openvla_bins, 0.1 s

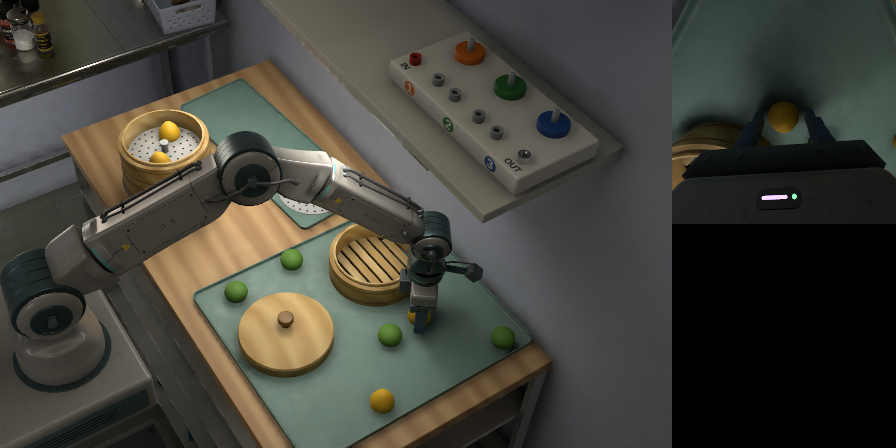R 160 171 1778, -2 67 74, -9 74 -67, 58. Base. Camera 1442, 2 -68 -74

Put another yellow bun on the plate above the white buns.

128 128 128 128 128 128 84 128 128 128
